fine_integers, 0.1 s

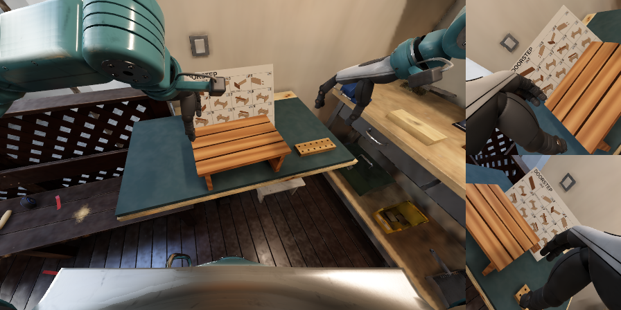R 453 -262 336, 0 0 -100, 85 53 0, 70, tips 15 4 125, 21 89 125, 4 90 126. L 406 92 336, 0 0 -100, -100 -4 0, 70, tips 15 -4 125, 21 -89 125, 4 -89 125. Base. Head 0 52. Camera 114 0 580, 62 0 -78, 0 -100 0
45253,-26245,33580,-15183,-27477,-24,7019,1469,414,12457,2124,8911,12550,414,8954,12571,40628,9227,33611,-22621,21757,-25,6975,1476,-441,12453,2134,-8907,12532,380,-8924,12505,0,0,0,-15,8990

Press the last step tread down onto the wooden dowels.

done
